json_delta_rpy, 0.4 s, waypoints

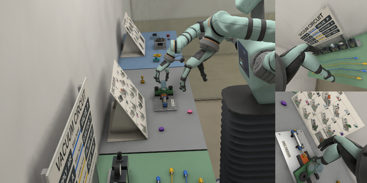R 482 -234 123, -3 -4 -100, 92 38 -4, 31, tips 13 18 105, 20 61 106, 6 61 105. L 400 520 442, 0 0 -100, -82 -57 0, 81, tips 13 10 103, 18 -89 104, 3 -90 105. Base. Camera 530 1565 922, 5 -90 -43, -100 -2 -7

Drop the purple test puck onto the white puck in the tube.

{"right": {"position": {"x": 12.6, "y": 143.2, "z": -30.2}, "rotation": {"roll": 0.9, "pitch": -0.8, "yaw": 0.0}, "grip": 0.48, "thumb": {"thumb_x": 0.0, "thumb_y": -3.9, "thumb_z": 0.0}, "index": {"index_x": 0.0, "index_y": 4.6, "index_z": 0.0}, "middle": {"middle_x": 0.0, "middle_y": 3.6, "middle_z": 0.0}}, "left": {"position": {"x": 1.0, "y": 1.1, "z": -0.8}, "rotation": {"roll": -0.1, "pitch": 0.1, "yaw": 0.0}, "thumb": {"thumb_x": -0.1, "thumb_y": 0.0, "thumb_z": 0.0}}, "base": {"forward": 0.2, "left": 0.1, "turn_left": 0.0}}
